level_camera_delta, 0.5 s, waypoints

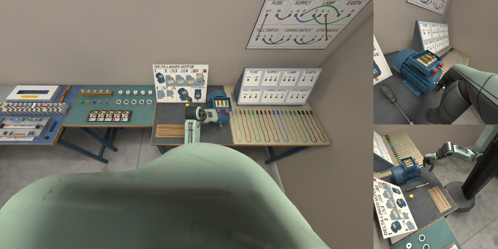R 122 735 448, -10 96 25, 97 4 23, 32, tips 20 22 149, 20 92 150, 8 53 89, -13 48 80. Base. Camera 914, 0 88 48, 100 0 0

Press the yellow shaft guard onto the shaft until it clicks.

R458535573511464506491t500505500i500494500m499500500r500500499 B500500500
